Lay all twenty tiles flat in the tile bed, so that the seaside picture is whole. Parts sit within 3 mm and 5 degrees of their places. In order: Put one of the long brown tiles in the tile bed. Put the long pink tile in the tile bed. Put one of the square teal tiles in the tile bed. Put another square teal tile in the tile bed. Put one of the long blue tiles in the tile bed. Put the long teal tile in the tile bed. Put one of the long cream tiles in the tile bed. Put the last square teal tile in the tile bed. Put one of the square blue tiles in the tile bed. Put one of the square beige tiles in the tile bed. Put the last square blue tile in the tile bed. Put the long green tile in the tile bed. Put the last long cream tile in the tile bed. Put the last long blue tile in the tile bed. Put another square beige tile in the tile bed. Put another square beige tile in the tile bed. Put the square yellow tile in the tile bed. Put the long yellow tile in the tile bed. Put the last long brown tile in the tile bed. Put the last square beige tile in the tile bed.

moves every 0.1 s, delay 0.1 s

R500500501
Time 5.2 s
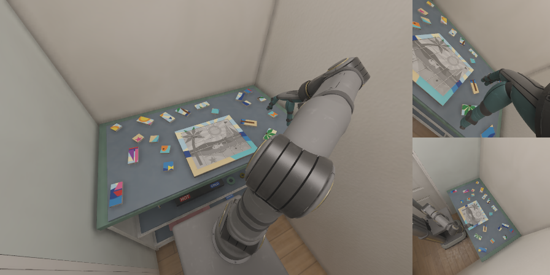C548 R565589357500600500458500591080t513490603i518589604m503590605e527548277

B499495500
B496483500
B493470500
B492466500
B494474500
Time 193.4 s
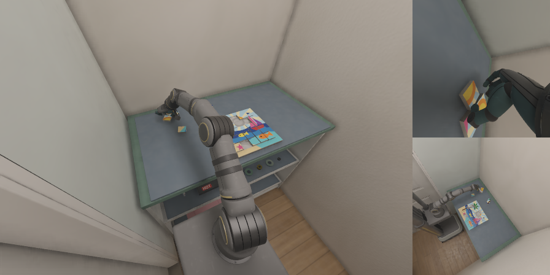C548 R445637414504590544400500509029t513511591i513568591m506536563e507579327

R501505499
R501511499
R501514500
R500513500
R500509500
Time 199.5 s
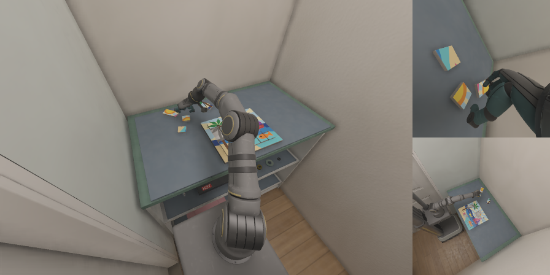C548 R471630413496594535400498495029t513510591i513568591m506536562e524575328

R500499502479535508500
R501499502479535510500
R501499502480535512500
R501500502481534514500
R502500501483534516500
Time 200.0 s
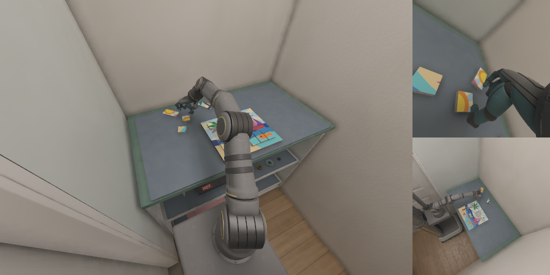C548 R471629413495600505411493546029t513510591i513568591m506536562e520574327

R502500500485534518500
R503500500488534520500
R503502499490533521500
R503505499492532521500
R503508498494529519500
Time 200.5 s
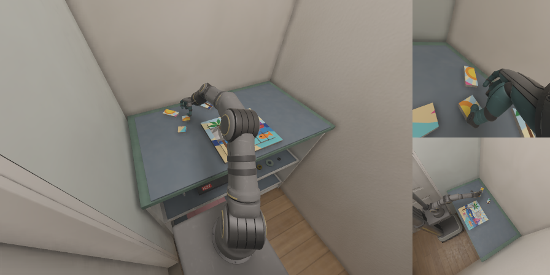C548 R471629413470595493444489582029t513510591i513568591m506536562e523569323

R502511498496522515500
R501512499498514509500
R500512500500507505500
R500510500
R500507500
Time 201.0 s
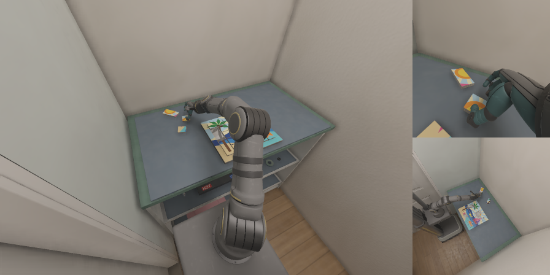C548 R471634413447585501479486597029t513510591i513568591m506536562e528566320

hold
hold
hold
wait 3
R500502500
R500505500499499499500
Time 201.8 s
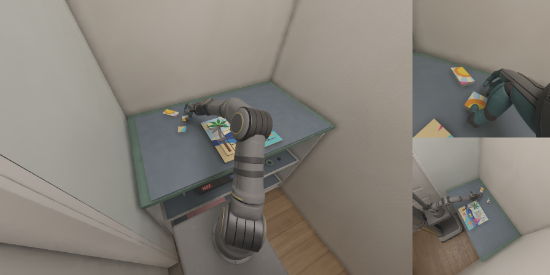C548 R471635412447585502480485597029t513510591i513568591m506536562e529567321

R500511500
R500515500
R500514500
R501509500
R500504500
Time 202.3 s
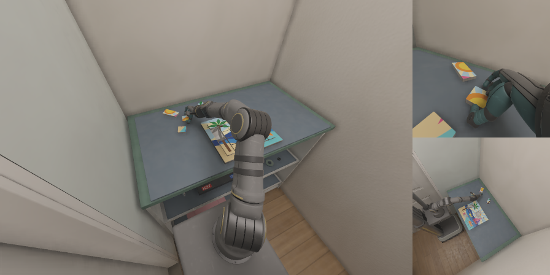C548 R471640412448585501479486597029t513510591i513568591m506536562e530569323

hold
R500500500
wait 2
Rt500506500i500495500
hold
Ri500495500
Rt500501500i500499500
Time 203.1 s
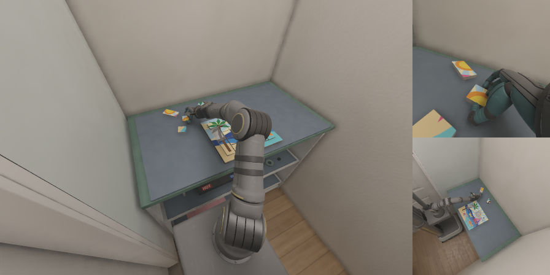C548 R471641412448585501479486597025t513513591i513566592m506536562e530570323

Rt500501499i501497499
Rt500504499i501494498m500500498
Rt500507498i501492497m500500497
hold
R500495500t501508498i501491498m500500497
R500488500
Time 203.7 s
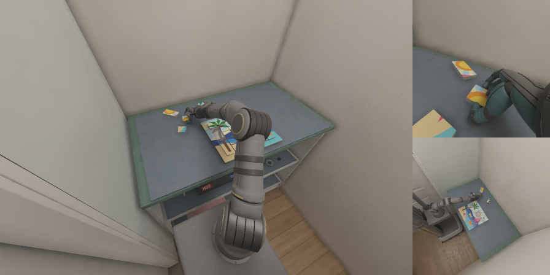C548 R471641412448585501479486597023t513514591i513564591m506536559e530570323

R503478500m500500497
R508468500500499500500
R522469499500498500500
R542478498500496500500m500500498e513490488
R560491497500494500500e524496492
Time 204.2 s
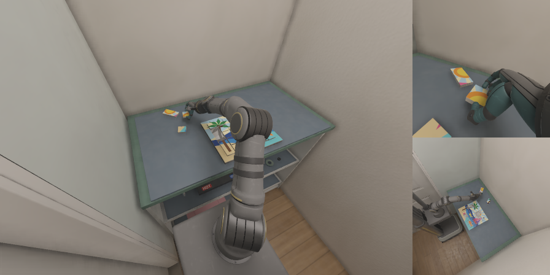C548 R472633412447585500479486597023t514514591i513564592m506537556e529566320

R570497497500493501500
R574499497500492501500t500508498m500501498
R575500496499492501500
R575500496499492500500
R575500496500492500500
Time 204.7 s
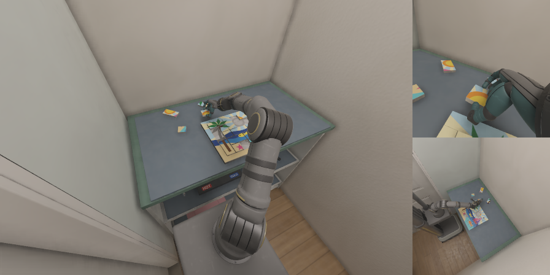C548 R502629411447585495469486594024t514514591i513564592m506537553e541566317

R574502497500493500500
R571504497500493500500
R559507497500494500500
R541509497
R522510498500498500500
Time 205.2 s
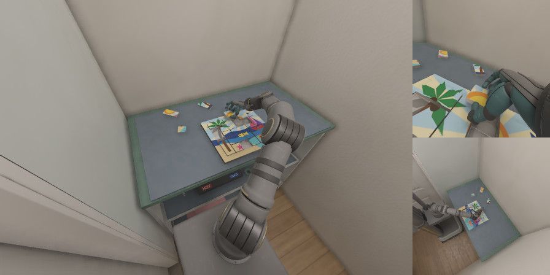C548 R533631409448585489459486590024t514514591i513564592m506538553e552574319

R509509500
R503506500
R500503501
hold
hold
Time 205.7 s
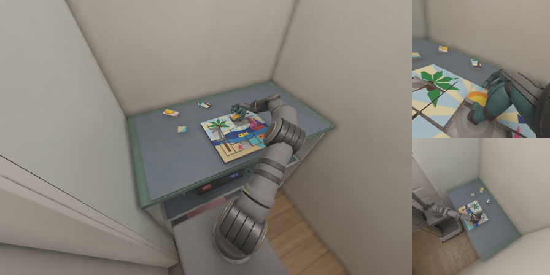C548 R539634408448585488457486589024t514514591i513564592m506538553e554578320

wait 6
R499500500
hold
hold
hold
R500501500500499500500
R500503500
R500506500
